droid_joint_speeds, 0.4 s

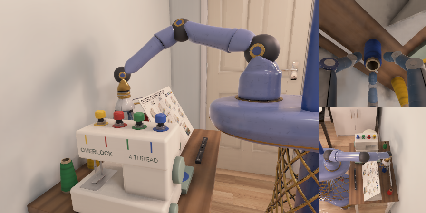R joints 22 67 40 79 -49 52 -68, 612 18 109, 0 -1 -100, -17 99 -1, 48, tips 0 -32 147, 28 16 147, -28 16 147. Torso joints 594. Base. Camera 161 794 414, 33 -92 -23, -94 -33 -4

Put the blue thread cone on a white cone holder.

[-0.02, 0.06, -0.03, -0.03, -0.02, -0.04, 0.00, 0.66, 0.000, 0.000, 0.000, 0.000, 0.000, 0.000, 0.000, 0.000, 0.000, 0.000, 0.000, 0.000, 0.000]
